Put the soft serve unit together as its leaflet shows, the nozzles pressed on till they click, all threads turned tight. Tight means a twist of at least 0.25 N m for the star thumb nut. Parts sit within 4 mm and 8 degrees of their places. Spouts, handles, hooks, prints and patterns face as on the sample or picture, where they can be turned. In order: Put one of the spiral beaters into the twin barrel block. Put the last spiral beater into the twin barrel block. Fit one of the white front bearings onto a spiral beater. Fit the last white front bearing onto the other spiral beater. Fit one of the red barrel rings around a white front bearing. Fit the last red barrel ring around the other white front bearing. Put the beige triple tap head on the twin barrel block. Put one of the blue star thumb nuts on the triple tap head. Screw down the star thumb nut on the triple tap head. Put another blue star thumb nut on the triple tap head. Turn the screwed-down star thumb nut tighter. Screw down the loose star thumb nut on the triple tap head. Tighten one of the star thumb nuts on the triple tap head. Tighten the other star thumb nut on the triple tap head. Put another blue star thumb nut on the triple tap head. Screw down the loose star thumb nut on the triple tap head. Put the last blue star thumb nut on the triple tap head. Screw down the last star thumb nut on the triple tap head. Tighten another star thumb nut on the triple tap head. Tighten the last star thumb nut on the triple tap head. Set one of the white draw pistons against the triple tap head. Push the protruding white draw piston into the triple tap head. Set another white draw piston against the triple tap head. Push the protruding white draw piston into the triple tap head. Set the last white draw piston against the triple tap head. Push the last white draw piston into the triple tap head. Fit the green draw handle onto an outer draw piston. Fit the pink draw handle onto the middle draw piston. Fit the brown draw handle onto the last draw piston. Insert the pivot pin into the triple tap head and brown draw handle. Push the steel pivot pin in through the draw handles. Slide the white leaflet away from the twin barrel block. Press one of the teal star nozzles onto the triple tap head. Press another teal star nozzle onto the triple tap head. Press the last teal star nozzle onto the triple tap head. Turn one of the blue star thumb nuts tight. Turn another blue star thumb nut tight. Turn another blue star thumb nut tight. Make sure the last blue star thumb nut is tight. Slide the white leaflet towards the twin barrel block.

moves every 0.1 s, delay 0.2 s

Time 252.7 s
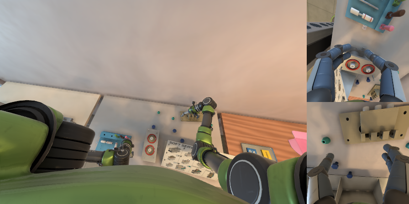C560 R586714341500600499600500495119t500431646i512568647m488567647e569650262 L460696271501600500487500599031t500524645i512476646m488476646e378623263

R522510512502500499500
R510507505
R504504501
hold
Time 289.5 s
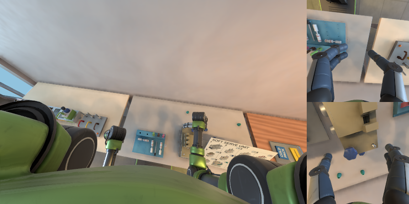C559 R584717311482598505408482534126t500426645i512572647m488573647e555655231 L435695288500600500401500517048t500533645i512468646m488468647e440636199

R491493502504501508500
R491493502504501508500
R493494502503500506500
hold
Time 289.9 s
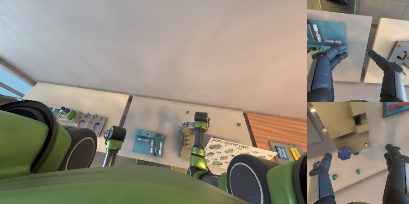C559 R580715312473596509410472534126t500426645i512572647m488573647e555655230 L435695288500600500401500517048t500533645i512468646m488468647e440636199

hold
hold
hold
R489499493
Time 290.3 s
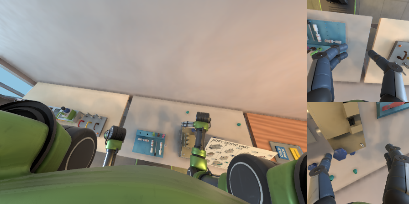C559 R579713313468594512412466533126t500426645i512572647m488573647e555655230 L435695288500600500401500517048t500533645i512468646m488468647e440636199

R478500488
R469500491
R466500500
R472500516500500501500
R483500528t500506503
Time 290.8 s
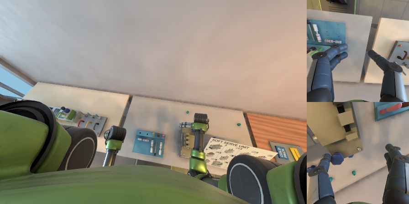C559 R573713310468594512412466533126t500423644i512572647m488573647e554654226 L435695288500600500401500517048t500533645i512468646m488468647e440636199

R500500534
R517500534t500503501
R529501519t500498499
R534500502t500496499
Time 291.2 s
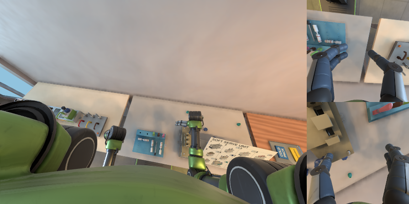C559 R567713317468594511412466535126t500430647i512572647m488573647e556655232 L435695288500600500401500517048t500533645i512468646m488468647e441636201

R528500483t500494498
R517500470t500492497
R499500464t500493497
R483500468
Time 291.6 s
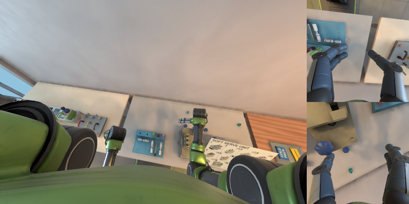C560 R575713319467594512412465532125t500431648i512572647m488573647e556655234 L435695287500600500401500517048t500533645i512468646m488468647e440636198

R471500484
R468500501
R474500518t500503501
R485500529t500505502
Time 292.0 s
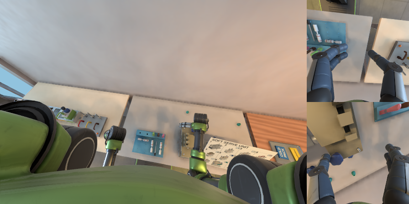C559 R573713311468594512412466533126t500422644i512572647m488573647e554654227 L435695288500600500401500517048t500533645i512468646m488468647e440636200

R503499534t500506503
R519500533t500503501
R530501517
R534501500t500496498
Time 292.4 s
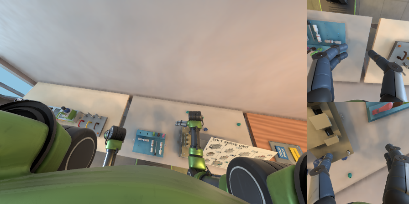C559 R567713317468594511413466535126t500429647i512572647m488573647e557655232 L435695288500600500401500517048t500533645i512468646m488468647e441636200

R528500482t500493497
R516500469t500491497
R498500464t500491497
R482500468
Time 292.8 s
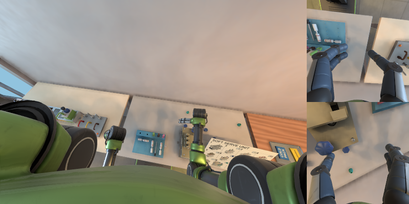C560 R575713319468594512412465532124t500431647i512572647m488573647e556655234 L435695287500600500401500517048t500533645i512468646m488468647e440636198

R471500485
R468500502t500502501
R476500519t500504502
R487500530t500506502
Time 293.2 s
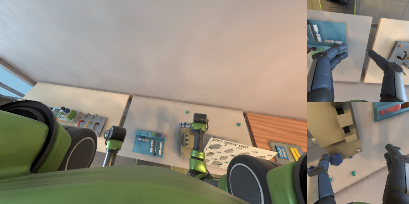C559 R572714311468594512412466533126t500421643i512572647m488573647e554654227 L435695288500600500401500517048t500533645i512468646m488468647e440636200

R505500534t500506503
R521500532t500502501
R531501515
R534500498t500496498
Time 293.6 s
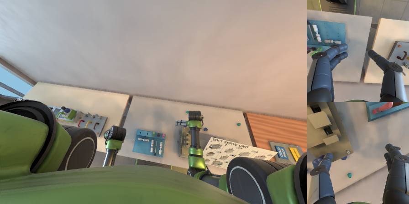C559 R567714317468594512412466535126t500429647i512572647m488573647e557655232 L435695288500600500401500517048t500533645i512468646m488468647e441636200

R527500480t500494497
R515500468t500492497
R497500464t500493497
R481500470t500498499
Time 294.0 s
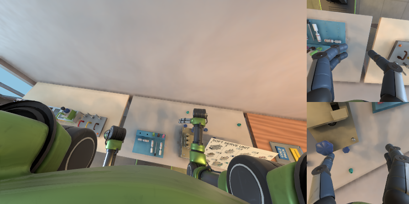C560 R576714319467594512412465532125t500430647i512572647m488573647e556655234 L435695287500600500401500517048t500533645i512468646m488468647e440636198

R471500486
R468500503t500503501
R476500520t500504502
R488500531t500506503
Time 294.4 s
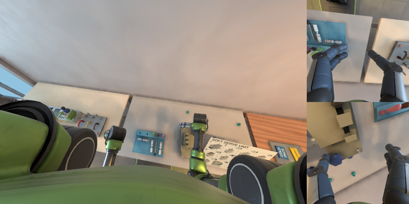C559 R572714311468594512412466533126t500421643i512572647m488573647e554654227 L435695288500600500401500517048t500533645i512468646m488468647e440636200

R506499535t500506503
R522500532t500502501
R532501514
R534501496t500496498
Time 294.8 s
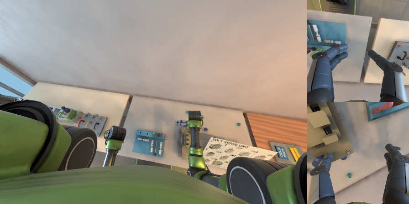C559 R567714317468594511413466535126t500429647i512572647m488573647e557655233 L435695288500600500401500517048t500533645i512468646m488468647e441636200

R526500479t500494498
R514499467t500492497
R496500464t500491496
R480500467t500495498
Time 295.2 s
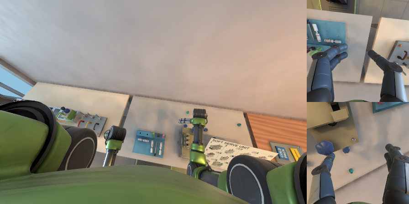C560 R576714319467594512412465532124t500432648i512572647m488573647e556655234 L435695287500600500401500517048t500533645i512468646m488468647e440636198

R470500485
R468500504t500503501
R477500521t500504502
R489500532t500507503
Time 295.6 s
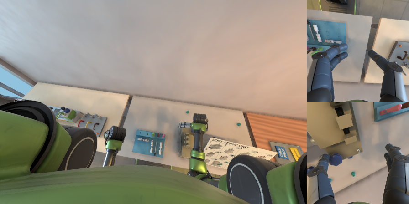C559 R572714311468594512412466532126t500420643i512572647m488573647e554654227 L435695288500600500401500517048t500533645i512468646m488468647e440636200

R507500535t500511505
R519499536t500516508
R521498534t500519509
Rt500519508
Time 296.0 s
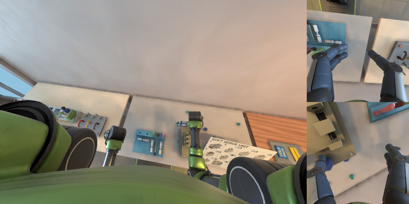C559 R567715315468594509414467538126t500413639i512572647m488573647e556655233 L435695289500600501401500517048t500533645i512468646m488468647e440636201

Rt500518507
R503503507499500500500i500501500 B500500500
R502503506t500518506
Rt500518506
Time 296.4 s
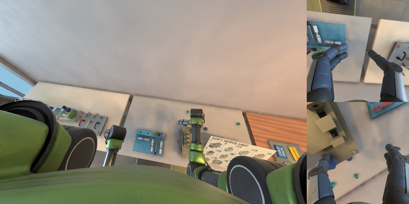C559 R572715318469595508417469546126t500421643i512572647m488573647e559655240 L436695291501600501401500517048t500533645i512468646m488468647e442637205

Rt500517506
Rt500516506 L499500498
hold
R500501505
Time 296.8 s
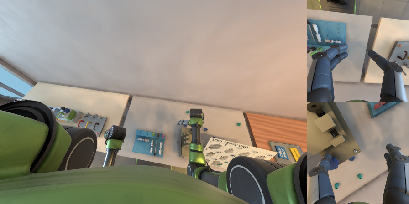C559 R570715314471595506419472551126t500425645i512574646m488573647e556655235 L435695288500600500401500517048t500533645i512468646m488468647e439636200

R500501505
R500500504
R500500504
R500500503t500512504
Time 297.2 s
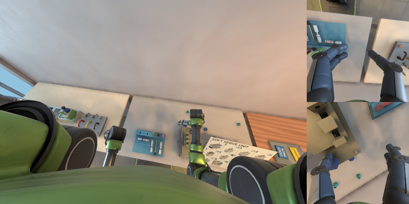C559 R571715314470595507417471548126t500427646i512574646m488573647e556655236 L435695288500600500401500517048t500533645i512468646m488468647e440636201

R500500503
R500500502
R501500502t500510503
R501499501
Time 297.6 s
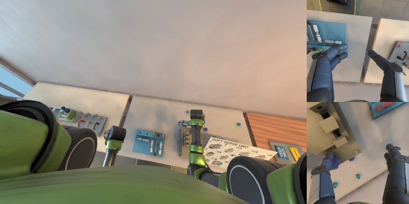C559 R571715314470595507417471547126t500428647i512574646m488573647e556655234 L435695288500600500401500517048t500533645i512468646m488468647e440636200

Rt500502500
Rt500501500
R500498502t500499499
R501492502t500499500
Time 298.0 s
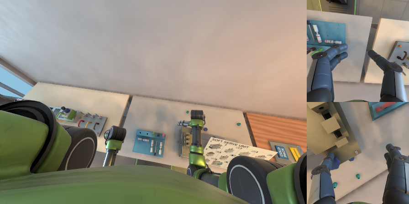C559 R571715313469595507417470547126t500430647i512574646m488573647e556655233 L435695288500600500401500517048t500533645i512468646m488468647e440636200

R501486502t500499500
R502482502t500499500
R502483501
R502488501t500499499
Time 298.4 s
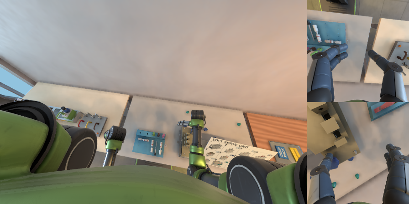C559 R571713313469595507417469546126t500428646i512574646m488573647e556655233 L435695288500600500401500517048t500533645i512468646m488468647e440636199

R501493499t500498499
hold
hold
hold
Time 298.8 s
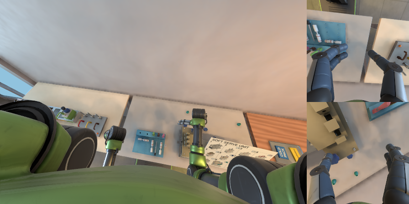C559 R571709313469595508416469545126t500427646i512574646m488573647e556655233 L435695288500600500401500517048t500533645i512468646m488468647e440636199

R500500500
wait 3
R500496499501502500500
R500493499503505499500t500504500i500496500m500496500
R499491499507512497500t500512500i500488500m500489500
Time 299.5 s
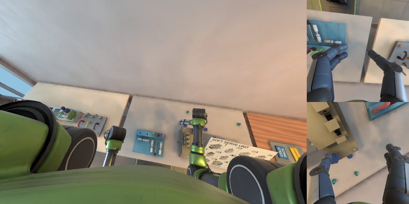C559 R571709313469595508416469545126t500426646i512574646m488573647e556655233 L435695288500600500401500517048t500533645i512468646m488468647e440636199

R499490500511520495500t500512500i500488500m500489500
R499491504514529496500t500511500i500489500m500490500
R500493510515535497500t500511500i500489500m500490500
R503497518514539500500t500511500i500489500m500490500
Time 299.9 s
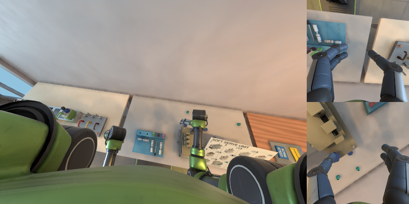C559 R571706313474595519423468554108t500437646i512562647m488563647e555655229 L435695288500600500401500517048t500533645i512468646m488468647e440636199

R505502525512541502500t500511500i500489500m500490500
R507507529509541505500t500511500i500489500m500490500
R508510530507540506500t500511500i500489500m500490500
R509513530504538508500t500511500i500488500m500489500
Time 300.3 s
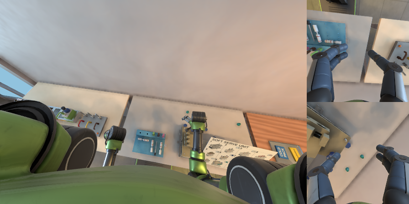C559 R573705320488590541451458576084t500449646i512550647m488552647e555654226 L435695288500600500401500517048t500533645i512468646m488468647e440636200

R510516529502537509500t500511500i500488500m500489500
R510518527500537510500t500505500i500495500m500489500
R510520525498537511500t500505500i500495500m500495500
R510523523496538513500t500504500i500496500m500495500
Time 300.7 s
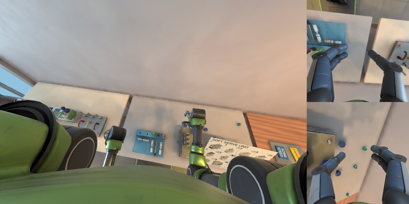C559 R576710330500588548490452587059t500462646i512537647m488539647e556655233 L435695288500600500401500517048t500533645i512468646m488468647e440636199

R510525520494539513500t500505499i500496499m500497499
R509528515491540514500t500514497i500489498m500489498
R508529509489540514500t500501500i500499500m500498500
R507530502486540514500
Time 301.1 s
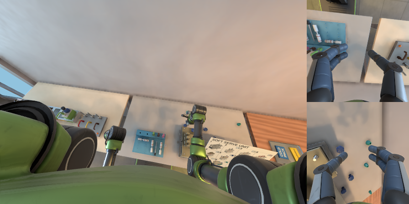C559 R579717337507590543533457584049t500467646i512533646m488534647e559655244 L435695288500600500401500517048t500533645i512468646m488468647e440636199

R506531496485538513500
R504531490484536512500m500502500
R502530484483533511500
R500527480484529510500
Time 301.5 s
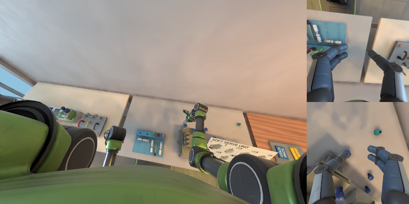C559 R581727338508596525572477566047t500468646i512532647m488532647e562653254 L435695288500600500401500517048t500533645i512468646m488468647e440636199

R499525479485524508500
R499521481488518506500
R499517486492512504500
R499511492496507503500
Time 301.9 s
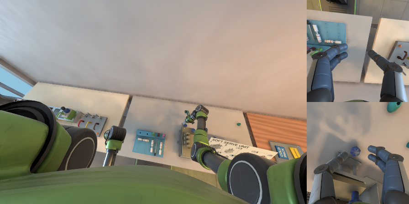C559 R581737331503600506591495542048t500467646i512532647m488532647e566651260 L435695288500600500401500517048t500533645i512468646m488468647e440636199

R499506495
hold
hold
R500500499
